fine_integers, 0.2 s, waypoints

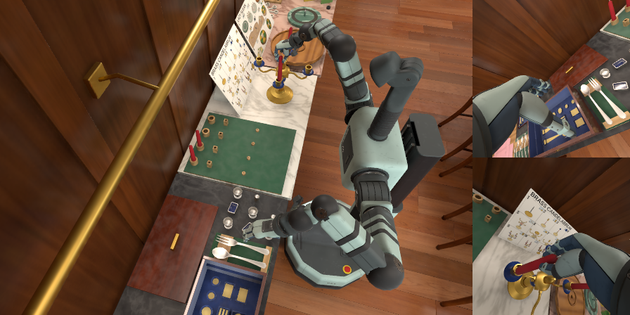R 390 -476 347, 1 1 -100, 85 -52 0, 10, tips 13 28 105, 19 51 106, 5 51 105, -9 36 47. L 424 369 354, 0 0 -100, -100 -1 0, 81, tips 13 10 103, 18 -89 104, 3 -89 105, -11 -90 102. Base. Camera 445 746 1344, 8 -55 -83, -99 -11 -2
38975,-47556,34703,-27408,-15336,-180,1033,1253,2795,10460,1943,5078,10577,469,5097,10493,-870,3595,4690,42387,36908,35448,-22258,22136,22,8060,1263,1031,10331,1774,-8900,10427,337,-8949,10526,-1055,-9013,10209,0,0,0

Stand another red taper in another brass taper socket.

38994,-47507,34173,-27394,-15339,-205,0,1505,4201,9977,1786,4119,10258,464,4598,10276,-868,3598,4682,42404,36924,35437,-22259,22137,21,8060,1259,1029,10332,1776,-8900,10427,337,-8949,10526,-1057,-9013,10209,-6,-12,-2
